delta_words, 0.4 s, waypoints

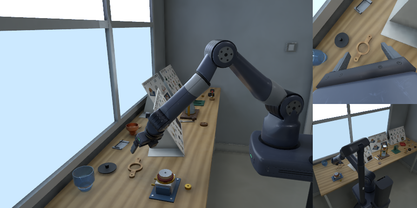R -83 514 948, -37 78 51, 80 -1 60, 96. Base. Camera 1420, -1 31 95, 100 4 0

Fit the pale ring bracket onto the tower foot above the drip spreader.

R left 37 down 48 near 4 tipaway 1 cw 15 tipleft 1 B500500500
